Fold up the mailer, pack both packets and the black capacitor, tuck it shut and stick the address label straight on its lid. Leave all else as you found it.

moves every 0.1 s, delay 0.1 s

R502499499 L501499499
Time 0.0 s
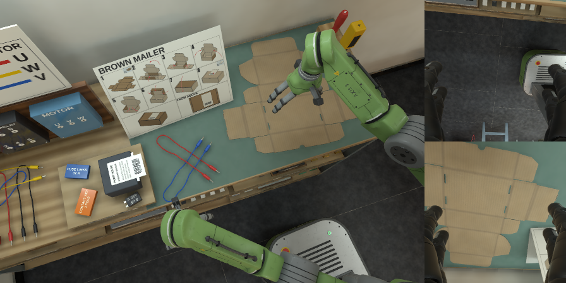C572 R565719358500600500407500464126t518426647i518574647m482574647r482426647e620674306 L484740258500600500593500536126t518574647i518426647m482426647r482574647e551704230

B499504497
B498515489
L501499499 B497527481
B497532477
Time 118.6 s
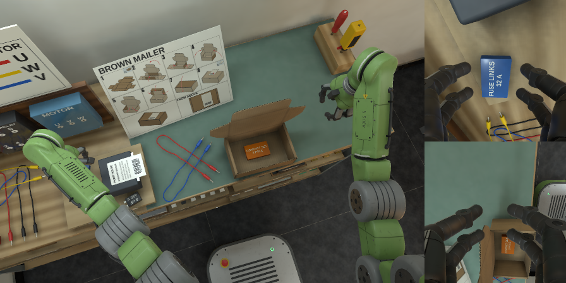C572 R592719350498600508526509404030t518477647i518523647m482523646r482477646e597685273 L388754309493600500495500400060t518538647i518462647m482462646r482537647e449689255

hold
L499509499500500502500t500499500i500501500
L497519499500500504500
L498522499
L499517499t500497500i500503500m500503500r500497500
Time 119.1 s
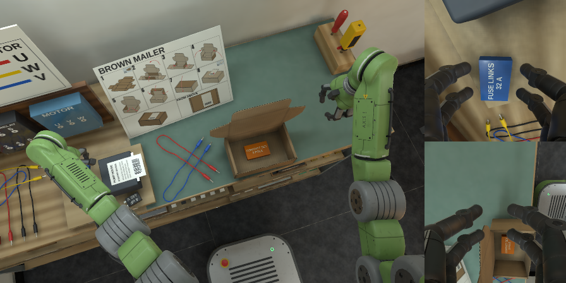C572 R592719350498600508526509404030t518477647i518523647m482523646r482477646e597685273 L387758308491600500495500400059t518538647i518462647m482462646r482537647e449689255

L500509499t500492500i500508500m500508500r500491500
Lt500488500i500512500m500512500r500488500
Lt500495499i500507499m500506499r500494499
Lt500493498i500512497m500512498r500488497
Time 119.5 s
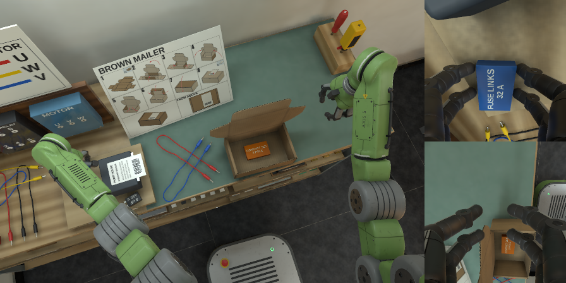C572 R592719350498600508526509404030t518477647i518523647m482523646r482477646e597685273 L387763309490600500495500400045t518530647i518469647m482469647r482531647e449688256

Lt500488496i500520494m500519495r500481494
L502495499t500487496m500519495r500480494
L501478499
L501459498
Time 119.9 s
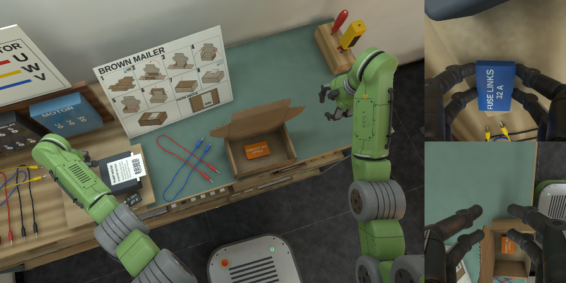C572 R592719350498600508526509404030t518477647i518523647m482523646r482477646e597685273 L387763309490600500495500400042t518529646i518471646m482471646r482529646e449688256

L502449498
L505450498500501500500
L515457499500503500500
L528468498499506500500
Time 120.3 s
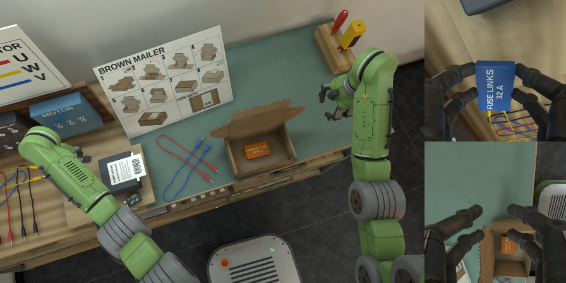C572 R592719350498600508526509404030t518477647i518523647m482523646r482477646e597685273 L387745308490599501495501400042t518529646i518470646m482470646r482529646e450690255

L547483498499510500500
L561493498499514499500
L570499497499515499500
L571499497499515499500
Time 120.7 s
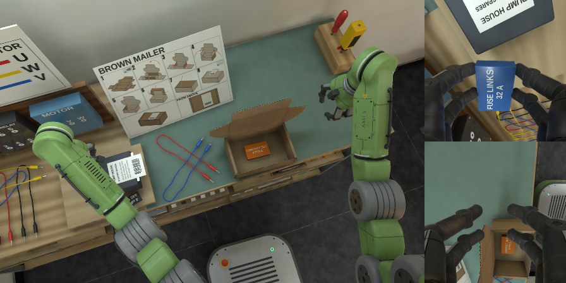C572 R592719350498600508526509404030t518477647i518523647m482523646r482477646e597685273 L404737308489599503481501402042t518529646i518470646m482470646r482529646e460699252

L571500498499516499500
L569500498499516499500
L569501498498516499500
L570501498498516499500
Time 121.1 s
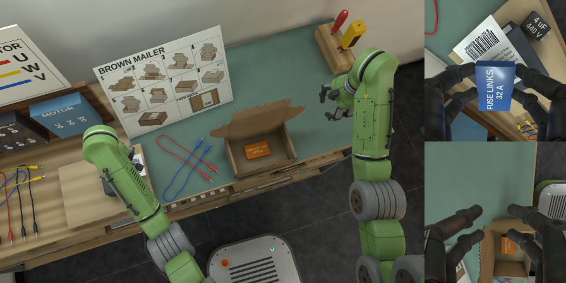C572 R592719350498600508526509404030t518477647i518523647m482523646r482477646e597685273 L432737307489599505460500408042t518529646i518470646m482470646r482529646e477708246

L570500498499516498500
L570500497499515498500
L570500497499515499500
L569500497499516499500
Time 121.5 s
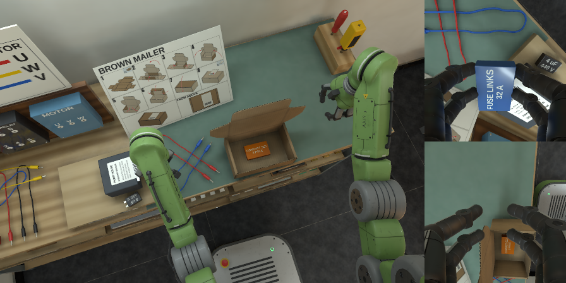C572 R592719350498600508526509404030t518477647i518523647m482523646r482477646e597685273 L460737307491599506441500419042t518529646i518470646m482470646r482529646e491709238

L567501499500516499500
L566501500500515499500
L564502504500515499500
L562503509500515499500
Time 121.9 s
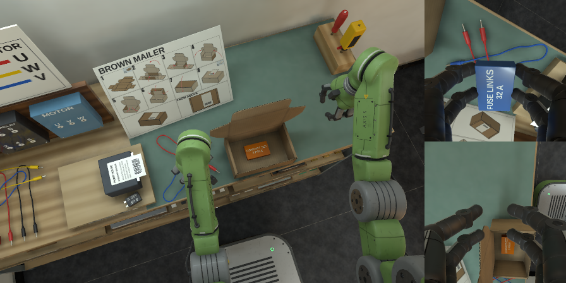C572 R592719350498600508526509404030t518477647i518523647m482523646r482477646e597685273 L488738307492599508425499434042t518529646i518470646m482470646r482529646e500709233

L559505515500515499500
L558507519500515499500
L557507521501515499500
L555507522502515500500
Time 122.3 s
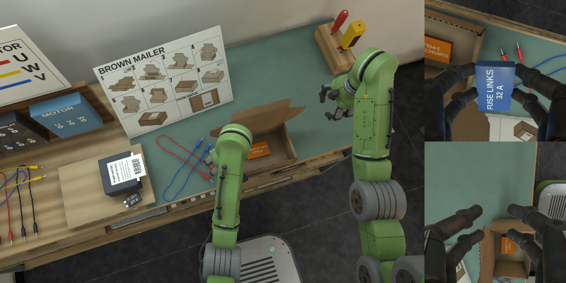C572 R592719350498600509526509404030t518477647i518523647m482523646r482477646e597685273 L513740313494599508413499451042t518529646i518470646m482470646r482529646e508710238

L553507522502515500500
L550508521502513499500
L541516516501509499500
L531523510501505499500
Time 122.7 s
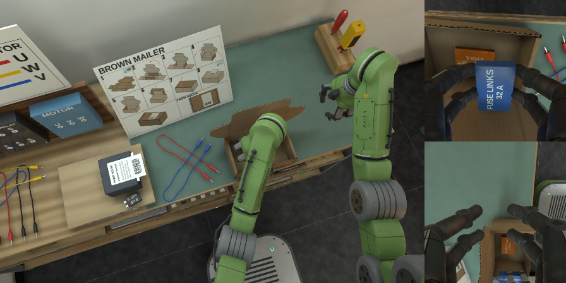C572 R592719350498600508526509404030t518477647i518523647m482523646r482477646e597685273 L535744322496599511405499469042t518529646i518470646m482470646r482529646e516711247

L517517504
L505506500502501499500
hold
L499499498
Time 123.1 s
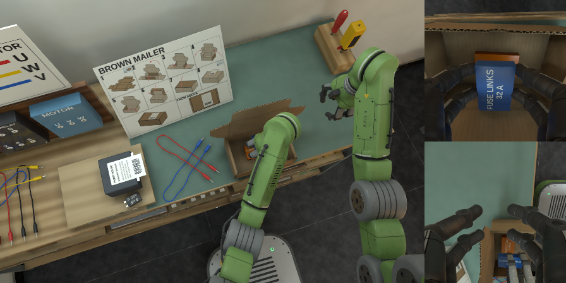C572 R592719351498600508526509404030t518477647i518523647m482523646r482477646e597685273 L543750325496599511404499474042t518529646i518470646m482470646r482529646e520712249

hold
hold
L499499499
L498499499
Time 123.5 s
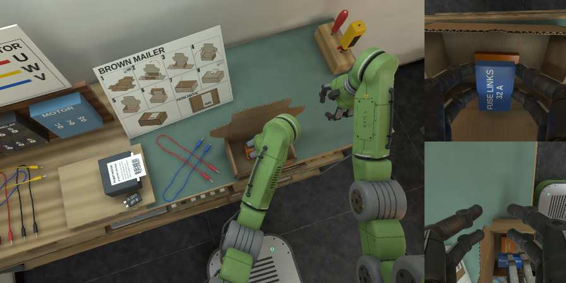C572 R592719350498600508526509404030t518477647i518523647m482523646r482477646e597685273 L543750325497599512403500474042t518529646i518470646m482470646r482529646e520713249

hold
L498499498
Lm500519494r500482495
hold
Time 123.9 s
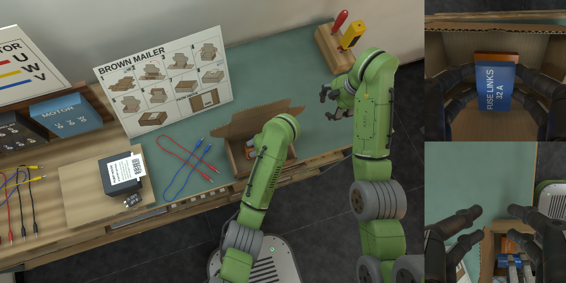C572 R592719350498600508526509404030t518477647i518523647m482523646r482477646e597685273 L543750325497599512403500474042t518529646i518470646m482470646r482529646e520713249

L499505499
L499518500499500500500
L499527500
L499527500499500499500
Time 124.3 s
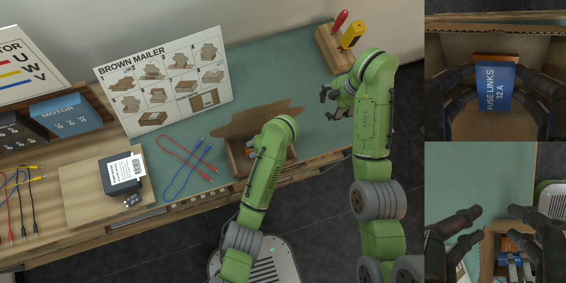C572 R592719350498600508526509404030t518477647i518523647m482523646r482477646e597685273 L542752325497599512403500474042t518529646i518471646m482471646r482529646e519714249

L499523500
L499518499
L499511499t500494499i500511498m500511498r500489498
Lt500499500i500501500m500501500r500499500
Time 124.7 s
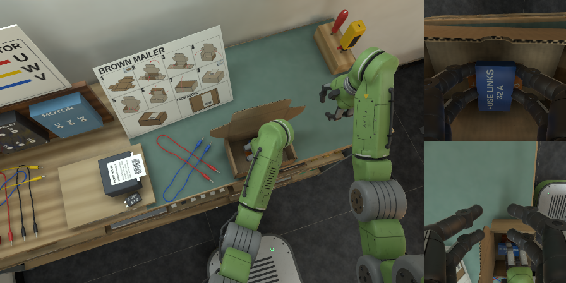C572 R592719351498600508526509404030t518477647i518523647m482523646r482477646e597685273 L542764326497599510403500474042t518529646i518471646m482471646r482529646e519716248

L499500499t500501500i500499500m500499500r500501500
Lt500501500i500499500m500499500r500501500
Lt500502500i500498500m500498500r500502500
Lt500502500i500498500m500498500r500502500
Lt500505500i500495500m500495500r500505500
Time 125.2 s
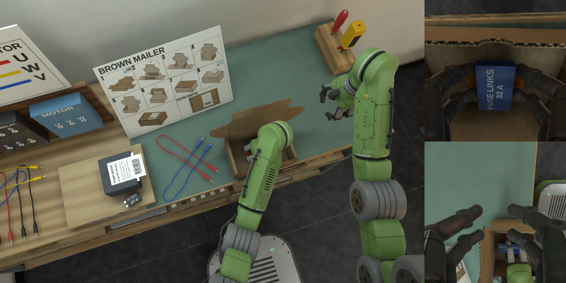C572 R592719350498600508526509404030t518477647i518523647m482523646r482477646e597685273 L542765326497599510403500474048t518532646i518468646m482468646r482532647e519717247

hold
hold
hold
L500490497
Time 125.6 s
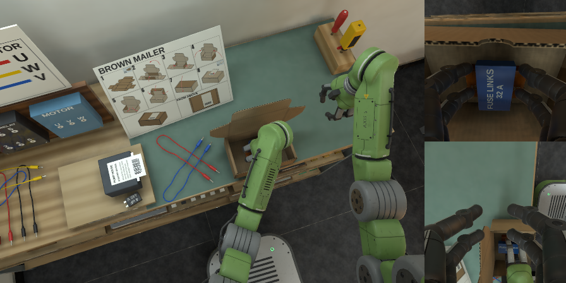C572 R592719350498600508526509404030t518477647i518523647m482523646r482477646e597685273 L542765326497599510403500474056t518536646i518464646m482464646r482536647e519717247

L500473495501500501500
L497458491
L491452485
L479456481500499500500t500505500i500495500m500495500r500505500
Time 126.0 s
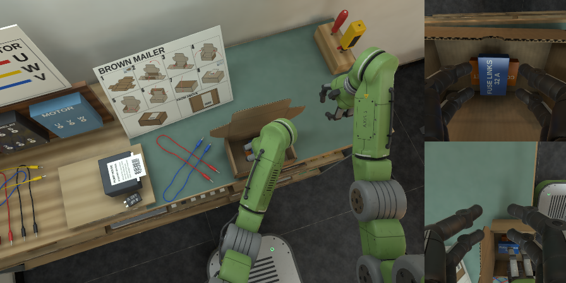C572 R592719351498600508526509404030t518477647i518523647m482523646r482477646e597685273 L542753323497599512403500474057t518536646i518464646m482464646r482536647e519715247

L463469479499498500500t500511500i500489500m500489500r500511500
L449482479498497500500t500510500r500511500
L440490479497496500500i500493500m500493500r500507500
L437493478497496500500
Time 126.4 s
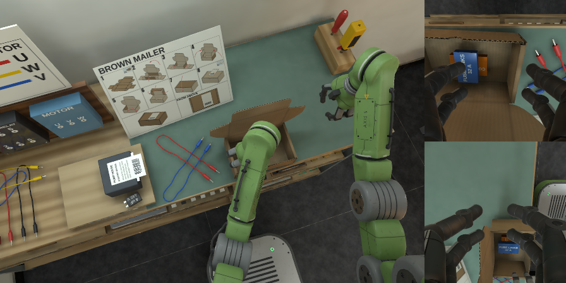C572 R592719350498600508526509404030t518477647i518523647m482523646r482477646e597685273 L526742315497599511404501471076t518547646i518454647m482454647r482546647e513713242

L436495478498496500500
L436495477498495500500
L436496476498495500500
L436497474498495501500
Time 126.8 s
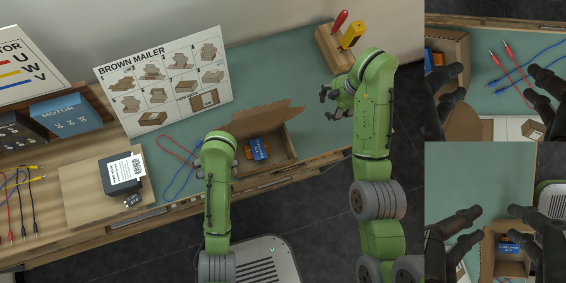C572 R592719350498600508526509404030t518477647i518523647m482523646r482477646e597685273 L500739307498600509406501465079t518547646i518452647m482452647r482548647e504712233

L436498473498494501500
L437499473499494501500
L437500472499494501500
L437500472499494501500
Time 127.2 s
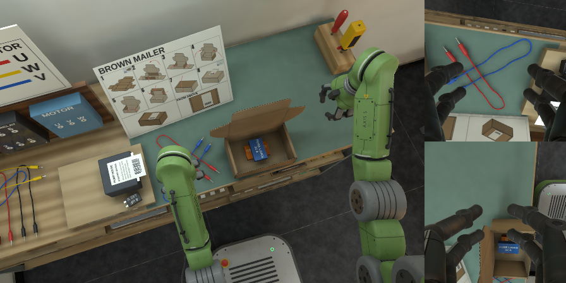C572 R592719350498600508526509404030t518477647i518523647m482523646r482477646e597685273 L477739297498600508409501459079t518547646i518452647m482452647r482548647e498710226

L438499472499493501500
L439499473499494501500
L442501474499494501500
L452507478499495501500
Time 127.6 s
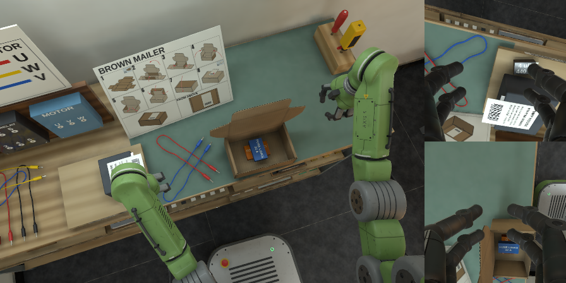C572 R592719350498600508526509404030t518477647i518523647m482523646r482477646e597685273 L449738285497600507413501450079t518547646i518452647m482452647r482548647e491708223

L467519485
L481530491500498501500
L492536496
L499531498
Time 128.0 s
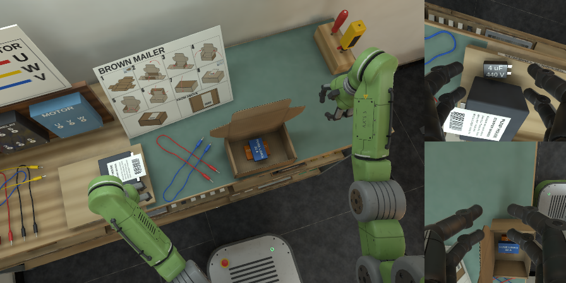C572 R592719350498600509526509404030t518477647i518523647m482523646r482477646e597685273 L437746280497600506415501447079t518547646i518452647m482452647r482548647e487713224

L501517499
hold
hold
hold
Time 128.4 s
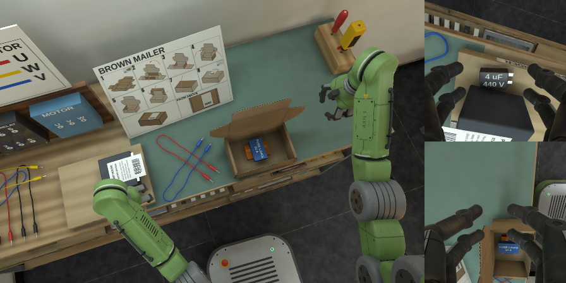C572 R592719350498600508526509404030t518477647i518523647m482523646r482477646e597685273 L436754280496600506416500446079t518547646i518452647m482452647r482548647e487718222

hold
L501511501
L501521502
L500523501
L500517500t500496500i500503500m500503500r500498500
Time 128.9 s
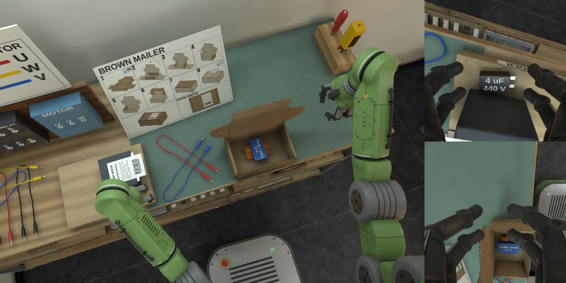C572 R592719350498600508526509404030t518477647i518523647m482523646r482477646e597685273 L437759281497600506415500447079t518547646i518452647m482452647r482548647e488719222

L500510499t500491500i500508500m500508500r500492500
L501504499t500488500i500512500m500512500r500488500
Lt500488500i500512500m500512500r500488500
L501499499t500489500i500512500m500512500r500488500
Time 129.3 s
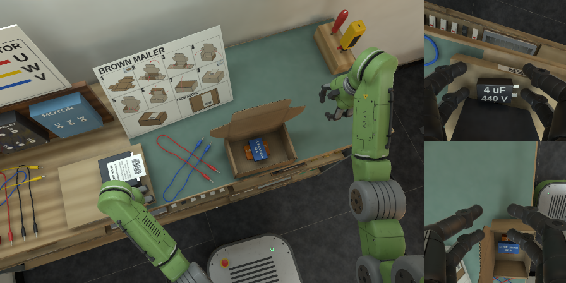C572 R592719350498600508526509404030t518477647i518523647m482523646r482477646e597685273 L436764281496600506416500446064t518539646i518459647m482459647r482541647e488721222

Lt500490500i500512500m500512500r500488500
Lt500499499i500503499m500504499r500496499
Lt500497499i500506498m500509498r500491498
Lt500493498i500512497m500516496r500485496
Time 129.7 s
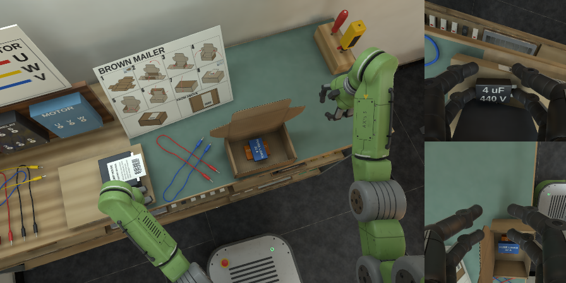C572 R592719350498600508526509404030t518477647i518523647m482523646r482477646e597685273 L436763281496600506416500447039t518527646i518472646m482468647r482531647e488721222

Lt500490497i500515496m500519495r500483495
hold
Lt500497499i500505498
Li500501500
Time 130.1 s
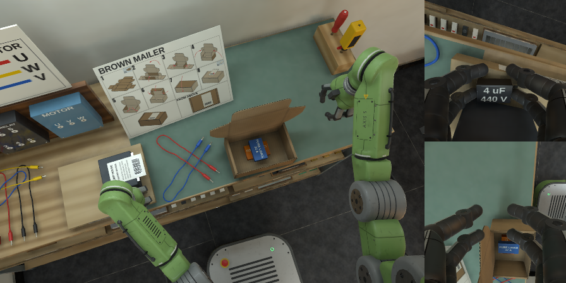C572 R592719350498600508526509404030t518477647i518523647m482523646r482477646e597685273 L436763281496600506415500447018t518519643i518485642m482469646r482529646e489721222

Li500499500r500485496
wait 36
L500498499
L501488498
L501476496
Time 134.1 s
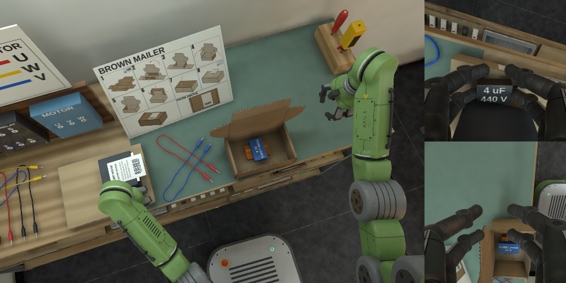C572 R592719350498600508526509404030t518477647i518523647m482523646r482477646e597685273 L437763281496600506415500447017t518518643i518485642m482470646r482529646e488721222

L501464495
L502457496
L506454499
L512457504499501500500
